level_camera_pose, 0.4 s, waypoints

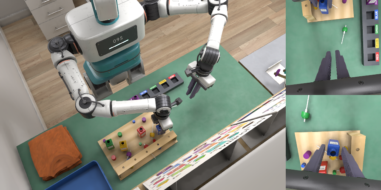R 52 1103 410, -1 100 0, 40 0 -92, 48. L 199 1006 540, -16 98 -13, -59 1 80, 13. Base. Camera 1178, -3 88 47, 100 3 0
R513776352499600500540500408048 L550752385484598487441501580013 B500500500

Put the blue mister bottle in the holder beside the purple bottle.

R513777353499600499540500408007
